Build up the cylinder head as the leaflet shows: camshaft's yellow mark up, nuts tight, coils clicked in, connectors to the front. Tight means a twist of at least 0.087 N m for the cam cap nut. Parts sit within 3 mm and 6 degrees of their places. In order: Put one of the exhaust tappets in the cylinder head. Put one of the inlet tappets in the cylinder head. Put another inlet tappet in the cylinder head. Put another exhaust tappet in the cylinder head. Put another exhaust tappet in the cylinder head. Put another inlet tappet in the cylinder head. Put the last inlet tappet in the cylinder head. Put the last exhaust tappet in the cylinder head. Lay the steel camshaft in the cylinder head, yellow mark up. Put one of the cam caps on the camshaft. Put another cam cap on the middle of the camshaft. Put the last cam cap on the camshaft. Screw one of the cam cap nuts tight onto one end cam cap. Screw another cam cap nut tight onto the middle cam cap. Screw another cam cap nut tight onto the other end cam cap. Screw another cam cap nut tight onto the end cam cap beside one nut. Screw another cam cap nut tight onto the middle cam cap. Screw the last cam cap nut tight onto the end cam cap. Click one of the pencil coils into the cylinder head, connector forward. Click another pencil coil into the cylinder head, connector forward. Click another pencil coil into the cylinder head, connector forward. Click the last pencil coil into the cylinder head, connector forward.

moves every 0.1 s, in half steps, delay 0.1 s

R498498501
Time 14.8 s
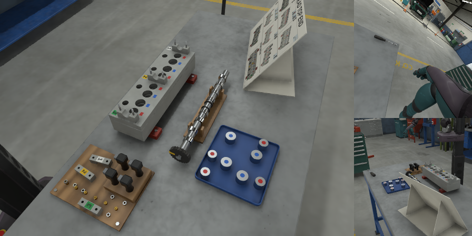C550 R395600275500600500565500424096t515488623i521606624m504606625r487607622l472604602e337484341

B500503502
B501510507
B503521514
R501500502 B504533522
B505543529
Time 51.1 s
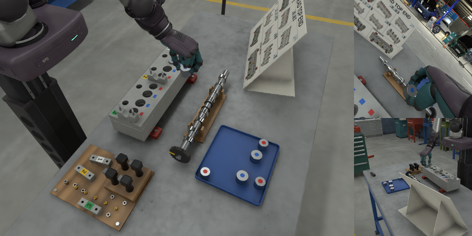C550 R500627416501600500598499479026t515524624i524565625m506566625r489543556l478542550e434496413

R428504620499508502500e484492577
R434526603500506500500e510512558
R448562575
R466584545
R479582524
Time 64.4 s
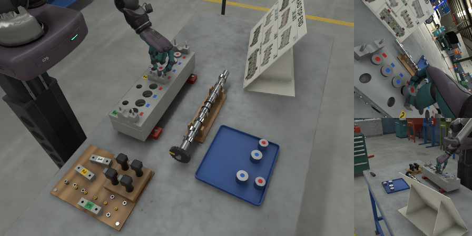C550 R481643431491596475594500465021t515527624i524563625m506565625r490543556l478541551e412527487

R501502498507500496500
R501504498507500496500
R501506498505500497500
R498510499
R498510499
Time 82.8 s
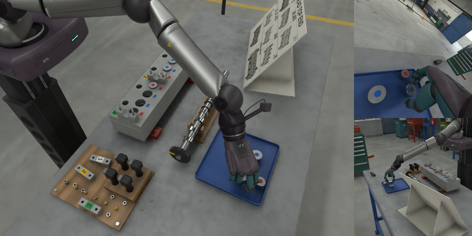C550 R540669338500600500531500405037t515521624i524573625m507573626r490540566l479539560e473582423

Rt500504500i500495500m500494500
Rt500504500i500495500m500494500
Rt500504500i500495500m500494500
Rt500499500i500494500m500499499
Rt501507498i499498499m499496498l500500499
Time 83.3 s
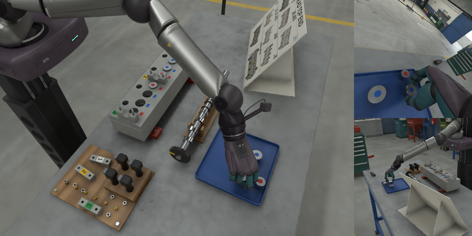C550 R540669338500600500531500405030t515522625i524566626m507567626r490540566l479539560e473582423

Rt501514496i499496498m499494497r500500497l500500497
Rt502518496i499495498m499493498
Rt501513498i499495499m500494498r500500497l501500497
Rr500500497l501501498
Ri499494499l501501498
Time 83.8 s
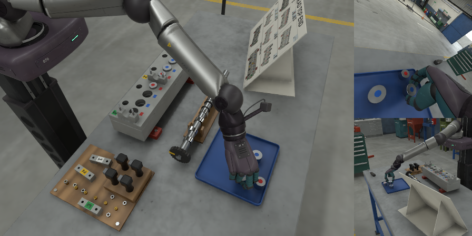C550 R540669338500600500531500405028t515524624i524567625m506567625r490540562l479540556e473582423

Rm500493498r500500497l500500498
Rt500513497r500500497l500500498
Ri499494498l500500498
R496484499t500514496i499493498r500501497l500501498
R496458499l500501498
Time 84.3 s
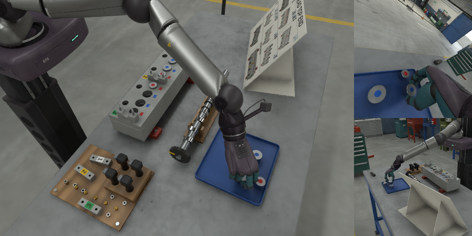C550 R540668338500600500531500405027t514524624i524567625m506567626r490540558l479540553e473582423

R490424508t501515496m500492497
R478400521r500501499l500501499
R456396542e490410572
R436408564r500502499e478410593
R419424580t502517496i498492498m500491497e467414605
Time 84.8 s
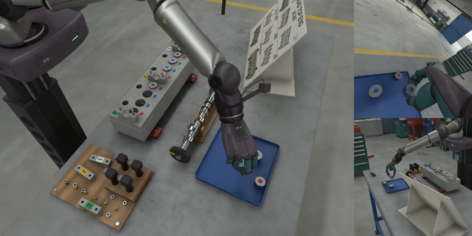C550 R533649345501600500532500405027t514525624i524567625m506567626r490542556l478542551e472566434

R412434587e459416601
R409440588r499501500e449420601
R409442590i499492498e443426595
R409442590e432428596
R407444590e425434592
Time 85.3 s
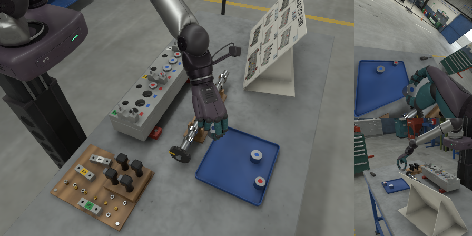C550 R516637363501600500532500405027t515525624i524567625m507567626r490543556l478542551e461548456

R407448590499496502500e419434582
R407458588499490502500e416428569
R413466583500478500500e417412543
R419476574502466501500
R423484567502458501500
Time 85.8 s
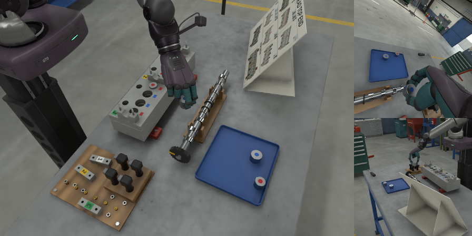C550 R498629381501600500542499409027t515525624i524567625m507567626r490543556l478542551e444529468

R426490562501454502500
R427496560499452502500
R429496560499452502500
R433496561500452500500
R435494562501452498500
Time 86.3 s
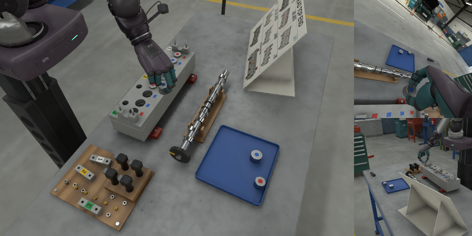C550 R483628394499600500570500428027t515525624i524567625m507567626r490543556l478542551e431498440

R439498559501452498500
R445502552502450499500
R454524544502460501500
R460560535502474501500
R468582527
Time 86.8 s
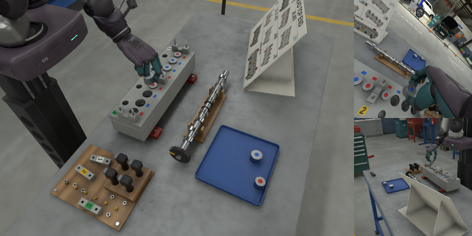C550 R471633406500600499589500455027t515525624i524567625m507567626r490543556l478542551e430494425

R479582517
R488558507
R494530500
hold
hold
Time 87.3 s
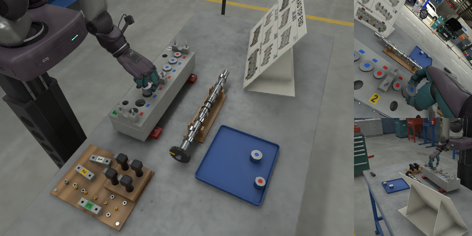C550 R470643407500600500589500455027t515525624i524567625m507567626r490543556l478542551e444504424

hold
hold
R497500497
R495504495
R495506495
R497510497
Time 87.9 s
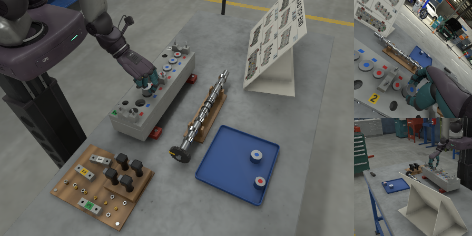C550 R469644407500600500589500455027t515525624i524567625m507567626r490543556l478542551e445505424

R498510499501500498500
R498512499
R498510499
R496512499
R498510499
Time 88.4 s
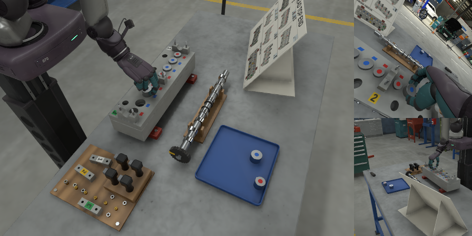C550 R469646407500600500589500455027t515525624i524567625m507567626r490543556l478542551e448508423

R498510499
hold
hold
R496500499
hold
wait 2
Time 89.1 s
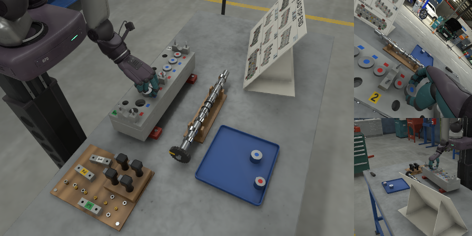C550 R469648407500600500589500455027t515525624i524567625m507567626r490543556l478542551e450509423

Rt500508498i499496499m500496499
Rt499500500i500499500m500499500
Rt500498500i500502500m500502500
Rt500496500i500504500m500504500
Rt501491500i500511500m500512500r500499502l500499501
Rt501492500m500510499r500498506l500500503
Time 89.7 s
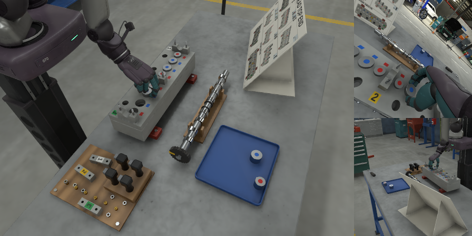C550 R469648407500600500589500455034t514521624i524570625m507570626r490543556l478542551e450509423

Rt501496500r500499504l500499504
Rr501497504l501497504
Rr500498504l501498505
Rr500499505
Rm500499500
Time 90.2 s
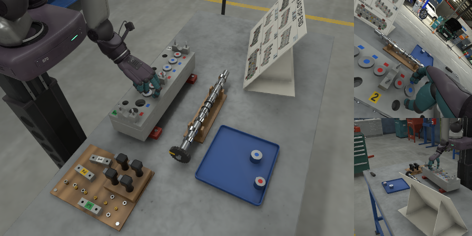C550 R469648407500600500589500455049t515515624i524578626m507579625r490540564l478539558e450509423

Rl500500501
hold
hold
R498482499
R498456499
R511428490
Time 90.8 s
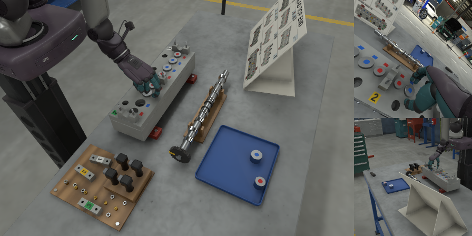C550 R470644407500600500589500455048t515515624i524578626m507578625r490540566l478539559e447506424

R533414476
R565426457
R592454441
R611480430
R619496423
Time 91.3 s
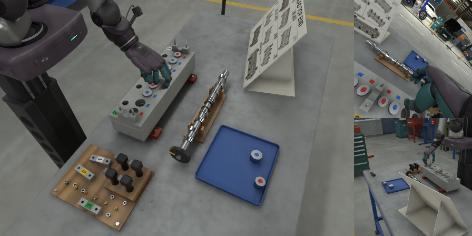C550 R484633398500600500589500455048t515515624i524578626m507578625r490540566l478539559e436497419

R619502421
R617506423
R617512425
R617516425500498500500
R616522427498496499500
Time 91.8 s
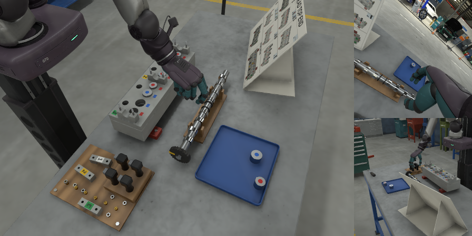C550 R510635382500600500590501455048t515515624i524578626m507578625r490540566l478539559e446505409

R614528426499494498500
R614534428501494498500
R612536426501494498500
R614538428
R612538428499496498500
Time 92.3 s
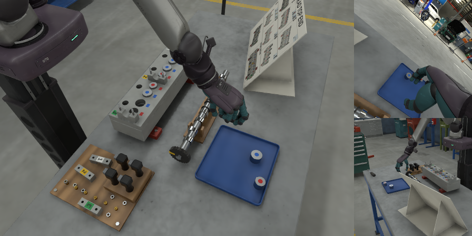C550 R537643365499600500591501459048t515515624i524578626m507578625r490540566l478539559e458521397

R606550434499496498500
R592568441501496498500
R567580457501496498500
R538580475
R515560491
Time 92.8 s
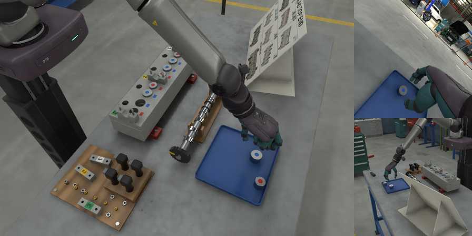C550 R553658355499600500592501462048t515515624i524578626m507578625r490540566l478539559e466544388

R502534499
hold
hold
hold
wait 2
R498512499
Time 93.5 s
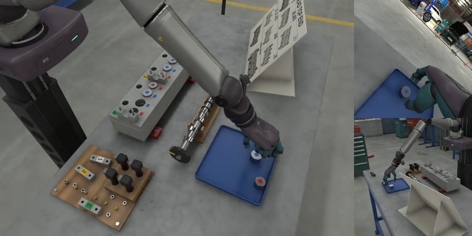C550 R554661355500600500592500462048t515515624i524578626m507578625r490540566l478539559e467548387

R498526501
R498534501
R498532501
R498526499
R496524499
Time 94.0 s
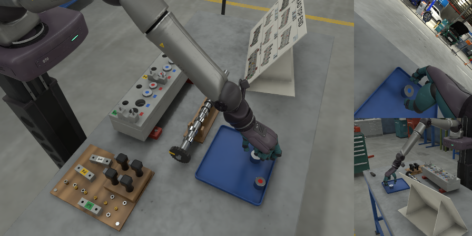C550 R554667355500600500592500462048t515515624i524578626m507578625r490540566l478539559e468553387

R498514499
hold
R498500499
Rt500505500i500495500m500496500
hold
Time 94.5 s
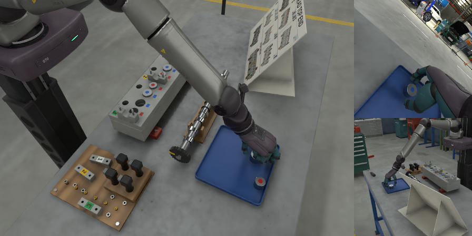C550 R554669355500600500592500462048t515515624i524578626m507578625r490540566l478539559e469555387

Rt500505500i500495500m500496500
Rt500504500i500494500m500496500
Rt500504500i500494500m500496500
Rt500504500i500494500m500496500
Rt500504500i500494500m500496501
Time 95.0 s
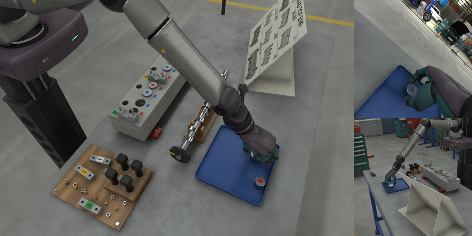C550 R554669355500600500592500462032t515523624i524569626m507571625r490540566l478539559e469555387

Rt500504500i500497500m500496501
Rt500499500i499500500m500495500
Rt500504499i499496499m500498499
Rt500511498i499493498m500496498r500500498l501500499
Rt501515497i499492498m499496498r500500497l501501497
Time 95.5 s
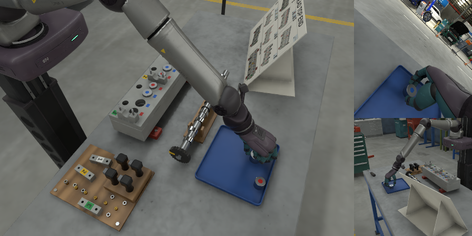C550 R554669355500600500592500462029t515523625i524566626m507567626r490540566l478539559e469555387

hold
Rm500495498r500500497l501500497
Ri499492498r500500497l500500498
Rt501514497m500494498l500500498
Rr500500497l500500498
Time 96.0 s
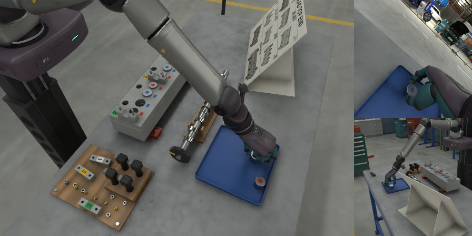C550 R554669355500600500592500462027t515524624i524566626m506567625r490540561l479540555e469555387

Rl500501498
Rt502515496r500501497l500501498
R498484499i499491498l500501498
R498458499t502516496r500501498
R489424503m500493498r500501499l500501499
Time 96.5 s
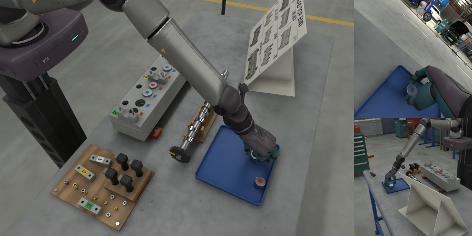C550 R554665355500600500592500462027t515525624i524566626m506567625r490541557l478541552e468553387

R470398511
R442394524r500501499
R416408536t502518495i498490497m500492497r500501499
R397424546r499501499
R388434550r499501499
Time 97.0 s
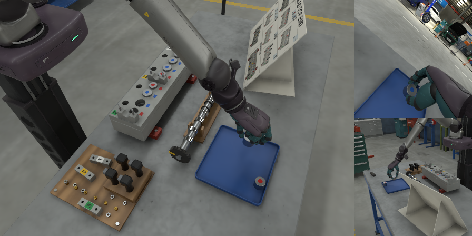C550 R542647360501600500592499462026t515525624i524565626m507567625r490542556l478542551e461529390

R383438552
R381440552
R381442554
R381444554
R380450556
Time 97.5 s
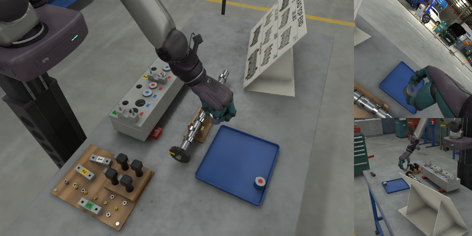C550 R518635372501600500592499462026t515525624i524565626m507567625r489543556l478542551e447508396

R376456555
R374466554502504501500
R374476556
R373484558500506500500
R371492558499506502500
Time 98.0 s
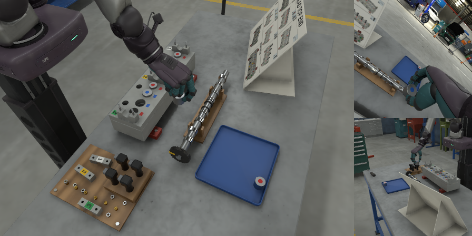C550 R492628384501600500592499460026t515525624i524565626m507567625r489543556l478542551e432495404

R371498558499508502500
R371506558501508502500
R390528550
R416562536502504501500
R449584522
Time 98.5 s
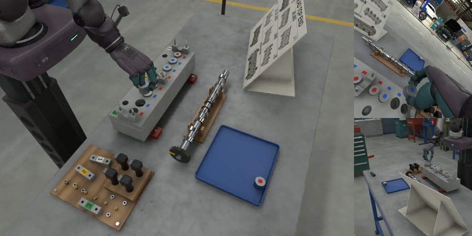C550 R467631395501600500590499456026t515525624i524565626m507567625r489543556l478542551e430493410

R474582512
R488558505
R493530502500500500500
hold
hold
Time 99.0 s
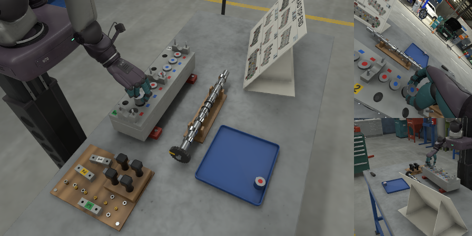C550 R464643397500600500589500455026t515525624i524565626m507567625r489543556l478542551e445504407

hold
hold
R499500498t503518495m499492497
R499502498
R498504499
R498508499
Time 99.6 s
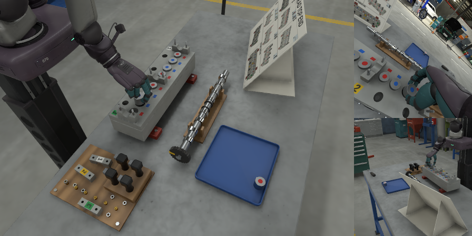C550 R464644397500600500589500455026t515525624i524566626m506567625r489543556l478542551e445505406

R498510499
R498510499
R498510499
R496510499
R496512499
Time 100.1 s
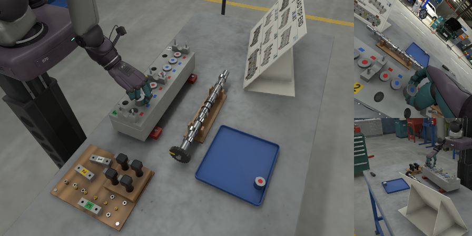C550 R464646397500600500589500455026t515525624i524565626m506567625r489543556l478542551e448508406

R498510499
R498508499
hold
hold
hold
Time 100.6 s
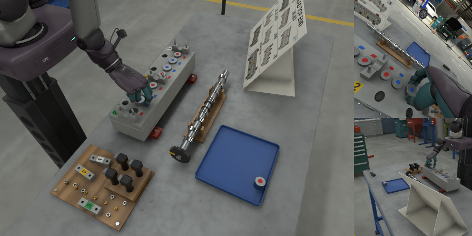C550 R464648397500600500589500455026t515525624i524565626m506567625r489543556l478542551e450510405

Rt501514497i499492498m500495499
Rt500505499i500497499m500498499
Rt500499500i500501500m500501500
Rt500497500i500503500m500503500
Rt500496500i500505500m500505500
Rt500490500i499513500m500511500r500499504l501498503
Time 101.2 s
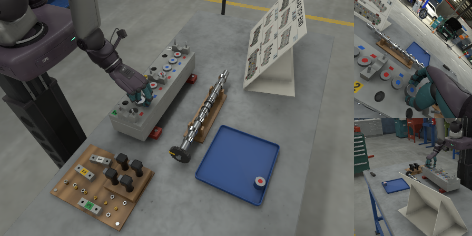C550 R465648397500600500589500455033t515521624i524569626m506570625r489543556l478542551e450509405

Rt500493500i499510500m500508500r500499503l500499503
Rt500496500r500498506l501498505
Rr500499504l500499503
hold
Rr500500502l500500502
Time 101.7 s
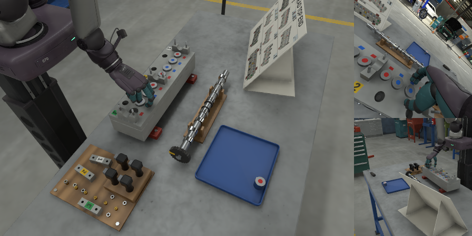C550 R465648397500600500589500455048t515515624i523579626m506578625r490540564l478539558e450509405

Rr500500502
Rl501500502
Rr500500502
R496494499l501500501
R496470499r500500502l500500501
R501444496t500501500i500499500
R519420484t500506499i500497499m500497499r501500500
R541416467t500503500i500497500m500498500
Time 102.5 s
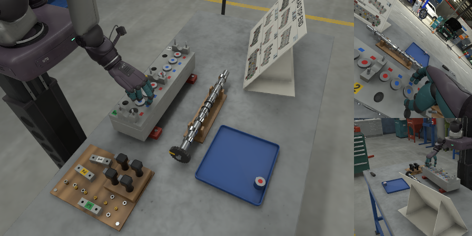C550 R465642397500600500589500455048t515515624i523578626m506578625r490540566l478539559e441501407

R572436444t500506500i500497500m500497500r500500499
R593466429t500500501i501500500m500500501r499500500
R606488418t500499500
R611498415i500501500r500500501
R611502415
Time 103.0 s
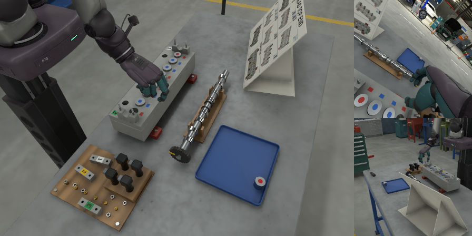C550 R485633382500600501589500455042t515518624i524576625m506576626r490540566l478539559e435497402

R608504416
R608510418496500501500
R608514418494500500500
R609518421489500503500
R609522423486500505500
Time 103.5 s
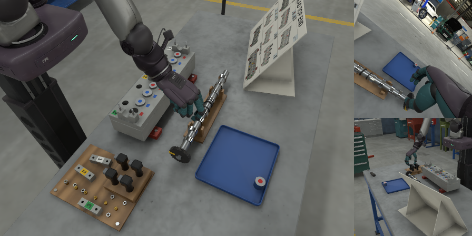C550 R508635364498600498589500455043t515518624i524576625m506576626r490540566l478539559e445507396

R608526425484500506500
R608530425484500506500
R608534425484500506500
R609534423482500506500
R606536424482500508500
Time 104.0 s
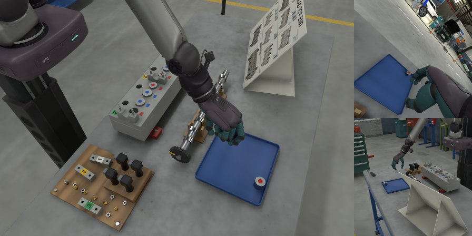C550 R530641349493599488589501455043t515518624i524576625m506576626r490540566l478539559e461525399

R604540426482500506500
R593556435484500506500
R576574447487500503500
R548580467
R523572481496500499500
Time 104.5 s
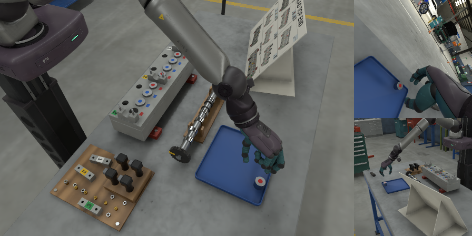C550 R550653335488597477589501455043t515518624i524576625m506576626r490540566l478539559e471553397

R506546493
hold
hold
hold
hold
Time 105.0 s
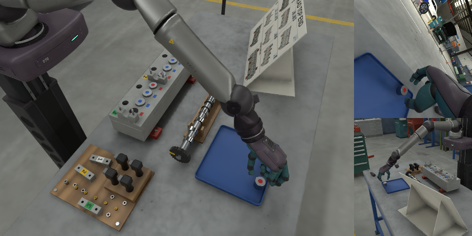C550 R552661333488596476589500455043t515518624i524576625m506576626r490540566l478539559e472559397

R498516499
R499534502
R499544502
R499540502
R498524499
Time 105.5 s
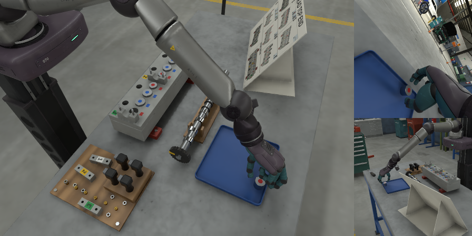C550 R552667334488596476589500455043t515518624i524576625m506576626r490540566l478539559e472565396

R498510499
hold
Rt500505500i500495500m500494500
hold
Rt500505500i500495500m500494500
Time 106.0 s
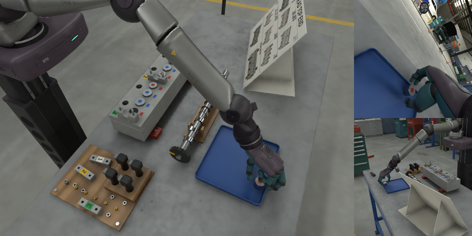C550 R552669334488596476589500455035t515521624i524572625m506571626r490540566l478539559e472566396

Rt500504500i500495500m500494500
R496498499t500504500i500495500m500494500
Rt500504500i500495500m500494500
Rt500504500i500495500m500494499
Rt500499500i500495500m500499499
